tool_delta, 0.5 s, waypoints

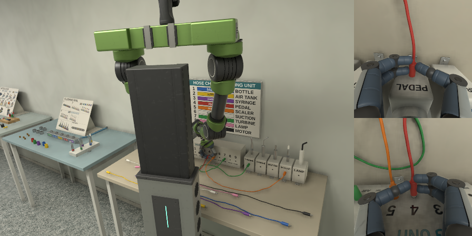R 142 825 1478, 0 100 0, -86 0 50, 6, tips 0 -12 127, 12 9 130, -12 12 130. L -171 822 1693, 0 100 1, -82 -1 57, 6, tips 0 12 129, 12 -9 130, -12 -13 131. Base. Camera 866, -3 33 94, 100 8 0

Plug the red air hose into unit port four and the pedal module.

R493500498500500498494t500511493i500492495m500490495 L502500501500500500494t500497499i500502499m500503498 B500500500
